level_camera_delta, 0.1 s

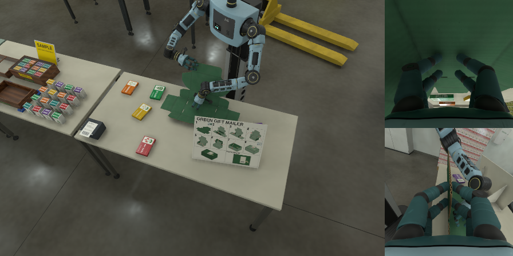R -22 1125 1269, 86 25 -44, -37 -30 -88, 0, tips 18 -4 130, 19 8 131, -19 6 130, -19 -6 130. L -33 1365 1121, -32 94 12, -36 -1 -93, 25, tips 19 21 131, 19 -20 131, -19 -20 131, -19 20 131. Base. Camera 2190, -4 83 56, 100 4 0

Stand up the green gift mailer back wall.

R523528555475499510500t500524485i500466476m500468477r500532477 L502512501501500501502t500499501i500497502m500500500r500500500
